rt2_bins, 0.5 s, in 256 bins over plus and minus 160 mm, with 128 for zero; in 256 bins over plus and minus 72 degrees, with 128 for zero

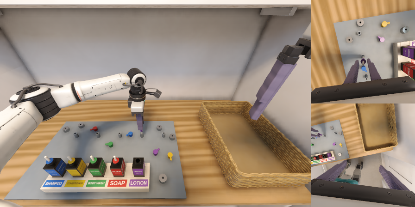R 405 -173 392, 0 0 -100, 0 -100 0, 128. L 525 245 105, 0 1 -100, -94 -34 0, 32. Base. Head 20 37. Camera 152 30 562, 75 27 -60, 34 -94 0

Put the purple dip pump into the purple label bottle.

0 128 128 128 128 128 128 0 128 128 128 128 128 128 254 128 128 128 128 128
